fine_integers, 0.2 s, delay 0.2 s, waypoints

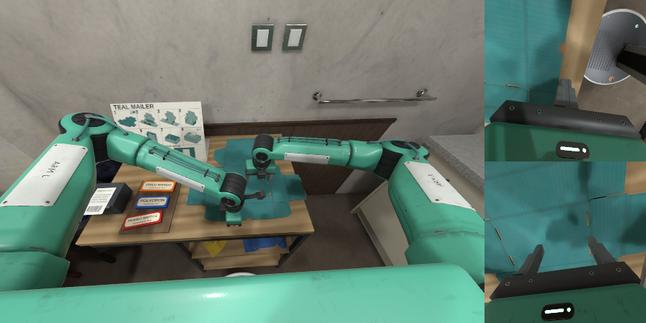R 545 -97 62, 7 0 -100, 0 -100 0, 85. L 380 11 51, 0 1 -100, -100 0 0, 0. Base. Camera 135 -5 646, 67 -4 -74, -5 -100 0
54510,-9720,6207,-31364,-55,-1125,8500,37976,1071,5106,-22157,22211,51,0,0,0,0

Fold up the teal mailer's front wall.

54519,-9713,6204,-31369,-55,-1140,8500,37892,1135,5221,-22205,22161,52,0,-17,30,-6
